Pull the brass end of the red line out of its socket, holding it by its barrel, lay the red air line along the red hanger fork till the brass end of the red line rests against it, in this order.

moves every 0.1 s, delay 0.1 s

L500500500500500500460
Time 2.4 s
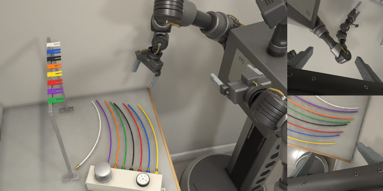C548 R500770516465592482436490576110e522656492 L567671427473527593404505471110e593705328

L497503500500497496460
L493507499499493488460
L487513499500488479460
L481519499501484473460
L476526500503479467460
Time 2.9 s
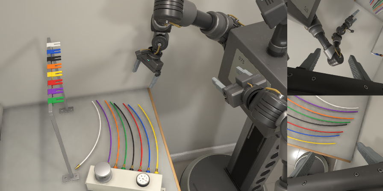C548 R500770516465592482436490576110e522656492 L563675427469533589412525460066e593703328

L472530501505474462460
L469535502507471460472e497491503
L468537504510470461500e496495503
L468539505512470464500e490503506
L468540507514469466500e490502506
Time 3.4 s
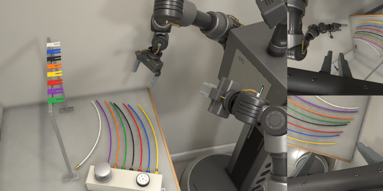C548 R500770516465592482436490576110e522656492 L548692428457547577472574439016e590700329

L467542508516469467500e488506508
L467543510518469468500
L468544511520470470500
L468544511521469472500
L469545511522469473500
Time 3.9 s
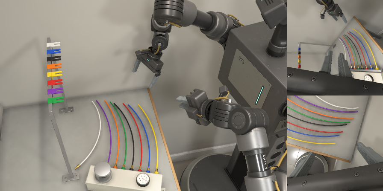C548 R500770516465592482436490576110e522656492 L531714432446552566546584472016e582706334

L469545512523470474500
L470545512524470476500
L471545512525470477500
L472544511526470479500
L473544511526471480500
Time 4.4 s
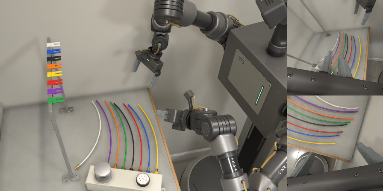C548 R500770516465592482436490576110e522656492 L515738438436551557576553537016e573724344

L475542510527472481500
L476542509528471482500
L478540506527472483500
L480539505528472484500
L482536504528472485500
